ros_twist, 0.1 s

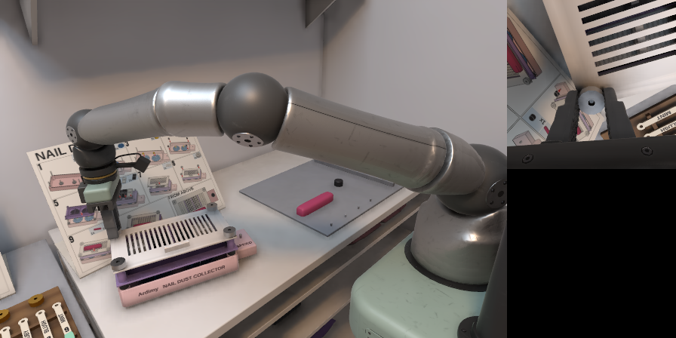R 568 427 107, 0 0 -100, -88 48 0, 24. Base. Camera -107 587 492, 71 -59 -39, -66 -75 -5

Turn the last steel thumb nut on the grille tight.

twist: {linear: {x: 0.000, y: 0.000, z: 0.000}, angular: {x: 0.00, y: 0.00, z: -0.04}}
gripper: {position: 0.035}
cmd_vel: {linear: {x: 0.000, y: 0.000}, angular: {z: 0.00}}
